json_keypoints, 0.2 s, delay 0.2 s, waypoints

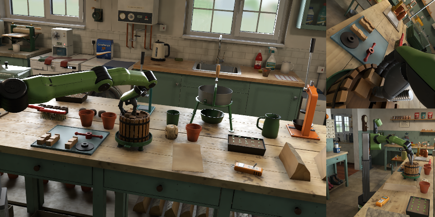R 358 -684 185, 19 -13 -97, 53 85 -1, 30, tips 15 25 124, 23 70 125, 6 70 124, -10 43 56. Base. Camera -1182 -259 766, 88 -35 -33, -35 -94 7
{"arm": {"points": [336.0, -667.7, 301.3, 345.0, -704.8, 184.9, 371.7, -662.5, 184.2], "thumb": [14.6, 25.0, 124.4], "index": [23.3, 70.0, 125.1], "middle": [6.1, 70.1, 124.3], "ring": [-10.2, 42.9, 55.7]}, "base": [0.0, 0.0, 0.000]}

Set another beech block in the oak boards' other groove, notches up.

{"arm": {"points": [335.6, -668.8, 316.4, 344.3, -706.0, 199.6, 372.4, -661.4, 199.4], "thumb": [14.6, 23.0, 124.4], "index": [23.3, 70.4, 125.1], "middle": [6.1, 70.3, 125.3], "ring": [-10.1, 39.6, 64.3]}, "base": [0.0, 0.0, 0.001]}
